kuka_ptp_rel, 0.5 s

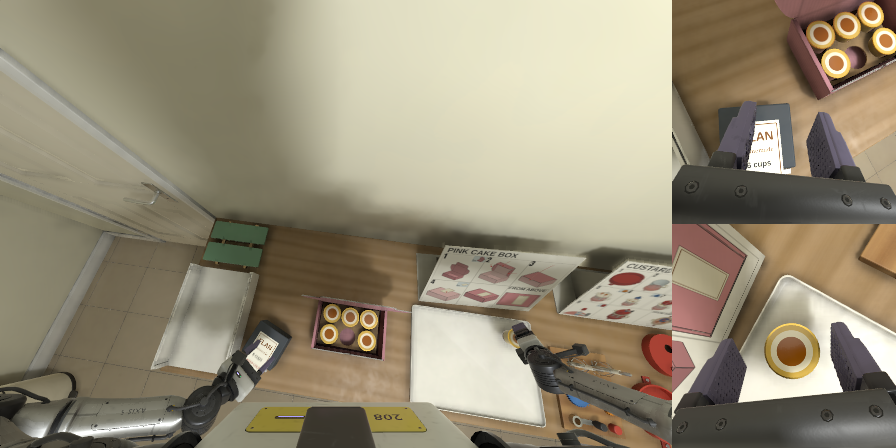R joints -23 77 -57 89 -25 -40 -16, 127 -643 95, 35 -46 -82, -85 -52 -8, 80. L joints 0 68 -95 131 -58 -44 -96, 102 212 202, 52 -49 -71, -69 -73 0, 50. Torso joints 748. Base. Head 0 69. Camera 216 0 931, 36 0 -93, 0 -100 0

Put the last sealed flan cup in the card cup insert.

R: PTP_REL {A1 4.21, A2 -5.29, A3 -2.22, A4 -7.88, A5 -1.60, A6 3.19, A7 -0.42}
